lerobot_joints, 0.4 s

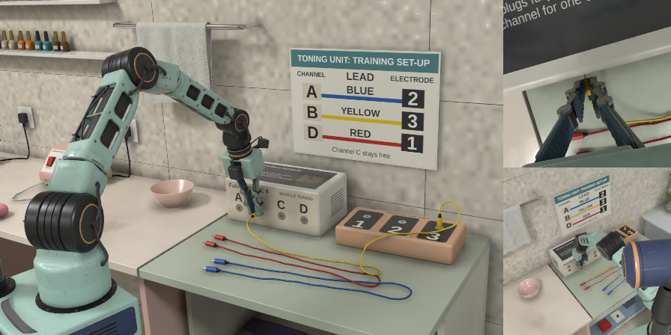R joints -31 47 -20 81 22 38 -12, 661 199 67, 28 8 -96, 26 -97 0, 11. Torso joints 274. Camera -417 -1038 728, 62 72 -31, 74 -67 -6
{"j1.pos": -30.7, "j2.pos": 47.3, "j3.pos": -20.2, "j4.pos": 81.1, "j5.pos": 22.4, "j6.pos": 38.5, "j7.pos": -11.7, "grip.pos": 8, "t1.pos": 274.3}

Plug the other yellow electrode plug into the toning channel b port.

{"j1.pos": -30.0, "j2.pos": 49.2, "j3.pos": -20.1, "j4.pos": 77.2, "j5.pos": 22.3, "j6.pos": 40.0, "j7.pos": -11.2, "grip.pos": 0, "t1.pos": 274.3}
